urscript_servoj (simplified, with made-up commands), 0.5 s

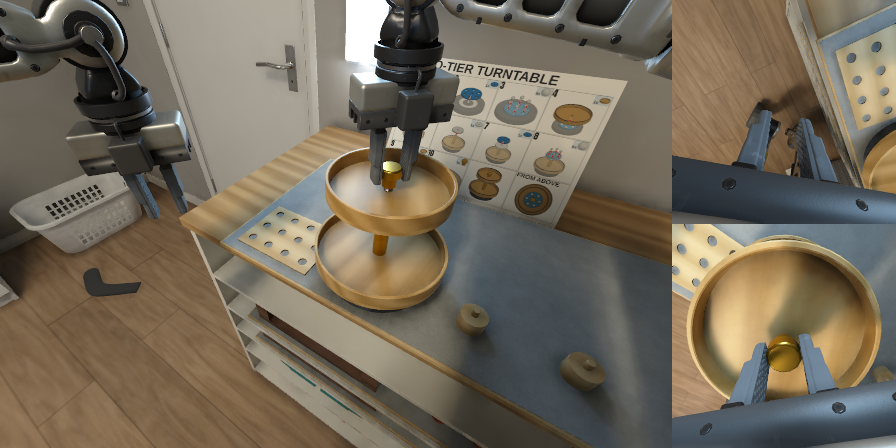R joints 108 26 -92 87 -74 97 -129, 462 -95 216, 0 0 -100, 18 -98 0, 31. L joints 112 46 -104 97 -75 90 -114, 460 220 171, 0 0 -100, 30 -95 0, 27. Torso joints 391. Base. Camera 124 -4 422, 75 -4 -66, -5 -100 0
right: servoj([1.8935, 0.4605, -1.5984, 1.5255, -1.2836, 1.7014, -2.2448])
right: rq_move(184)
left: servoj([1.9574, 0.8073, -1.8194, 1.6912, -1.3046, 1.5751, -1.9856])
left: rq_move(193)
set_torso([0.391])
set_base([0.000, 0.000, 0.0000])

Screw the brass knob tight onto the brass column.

right: servoj([1.9594, 0.4605, -1.6925, 1.5248, -1.2226, 1.6399, -1.1908])
right: rq_move(202)
left: servoj([1.9590, 0.8057, -1.8185, 1.6893, -1.3029, 1.5776, -1.9857])
set_torso([0.390])
set_base([0.000, 0.000, 0.0003])
